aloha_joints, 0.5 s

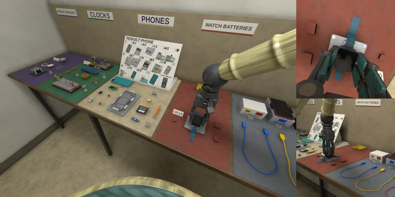R joints 145 13 38 122 -45 -45 63, 568 -10 57, -1 0 -100, 0 100 0, 42. Torso joints 461. Base. Camera 125 37 515, 67 33 -66, 44 -90 0
[2.533, 0.228, 0.670, 2.132, -0.780, -0.792, 1.103, 0.37, 0.461, 0.000, 0.000, 0.000]

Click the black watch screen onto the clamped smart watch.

[2.523, 0.216, 0.660, 2.135, -0.788, -0.771, 1.108, 0.29, 0.461, 0.000, 0.000, 0.000]
